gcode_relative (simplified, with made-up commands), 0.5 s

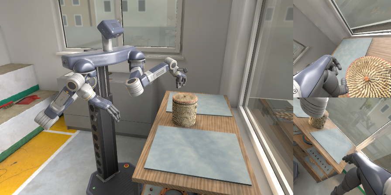R 360 -280 262, 2 3 -100, 71 70 3, 96, tips 15 -12 123, 21 106 124, 4 106 125, -13 107 122, -28 104 102. L 356 392 247, 0 6 -100, 0 -100 -6, 15, tips 17 -25 106, 17 -68 107, 7 -44 73, -10 -41 64, -21 -39 58. Base. Camera 1123 -783 752, -64 67 -39, 73 69 -1

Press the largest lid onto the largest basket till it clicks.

T2 G91 G1 X-96.3 Y53.3 Z1.8 A0.1 B0.2 C12.0 S14.9
T2 M100 (ring) 0.1 1.2 1.6
